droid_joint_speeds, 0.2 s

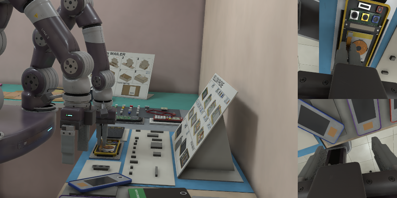R joints 7 7 8 125 0 40 -7, 354 -225 122, 0 0 -100, 0 -100 0, 94. L joints -8 14 15 136 -13 17 120, 305 167 32, -1 7 -100, 99 16 0, 7. Torso joints 661. Base. Camera 694 -1142 455, -17 97 -19, 98 18 5

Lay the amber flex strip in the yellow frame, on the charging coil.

[0.00, 0.00, 0.00, 0.00, 0.00, 0.00, 0.00, 0.00, 0.00, 0.06, 0.05, -0.03, -0.06, -0.08, 0.07, 0.92, 0.000, 0.000, 0.000, 0.00]
